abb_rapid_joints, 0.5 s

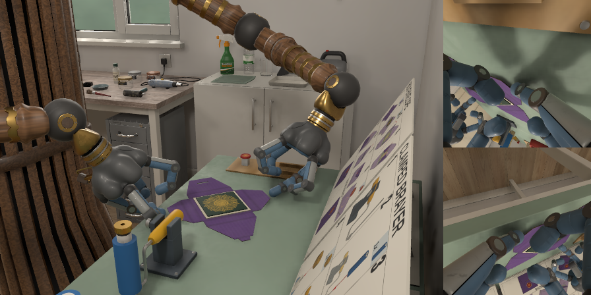R joints 91 57 -134 132 31 -51 11, 468 -150 14, 39 44 -81, 54 60 59, 13, tips 0 1 178, 34 0 133, 0 34 132, -34 0 132. L joints 32 59 -90 68 97 -83 -99, 654 57 14, -40 -44 -81, 54 60 -59, 14, tips 0 -1 178, 34 0 132, 0 -34 132, -34 0 132. Torso joints 415. Base. Camera 1005 -828 475, -46 82 -35, 88 48 -2
T_ROB_R: MoveAbsJ [90.7,56.8,-133.6,131.8,30.6,-50.8,11.4], vmax, fine, tool0;
T_ROB_R: g_MoveTo 13.1;
T_ROB_R: Set_thumb [0.0,1.3,178.0];
T_ROB_R: Set_index [34.3,0.3,132.5];
T_ROB_R: Set_middle [-0.3,33.9,131.9];
T_ROB_R: Set_ring [-34.3,0.0,132.3];
T_ROB_L: MoveAbsJ [31.7,59.1,-89.9,68.2,97.2,-82.7,-98.7], vmax, fine, tool0;
T_ROB_L: g_MoveTo 13.9;
T_ROB_L: Set_thumb [0.0,-1.0,178.0];
T_ROB_L: Set_index [34.3,-0.2,132.1];
T_ROB_L: Set_middle [0.1,-34.5,132.1];
T_ROB_L: Set_ring [-34.0,-0.1,132.3];
Set_torso [415.0];
Set_base [0.0,0.0,0.0];

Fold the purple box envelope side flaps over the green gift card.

T_ROB_R: MoveAbsJ [89.2,55.6,-132.3,131.6,30.5,-52.2,11.9], vmax, fine, tool0;
T_ROB_R: g_MoveTo 15.0;
T_ROB_R: Set_thumb [0.0,-0.6,179.2];
T_ROB_R: Set_index [34.4,0.3,132.4];
T_ROB_R: Set_middle [0.5,33.8,132.6];
T_ROB_R: Set_ring [-34.4,0.0,132.5];
T_ROB_L: MoveAbsJ [32.3,58.8,-90.2,70.6,96.7,-82.4,-96.9], vmax, fine, tool0;
T_ROB_L: g_MoveTo 15.5;
T_ROB_L: Set_thumb [0.0,0.4,179.3];
T_ROB_L: Set_index [34.4,-0.2,132.0];
T_ROB_L: Set_middle [0.2,-34.6,132.0];
T_ROB_L: Set_ring [-34.1,0.0,132.2];
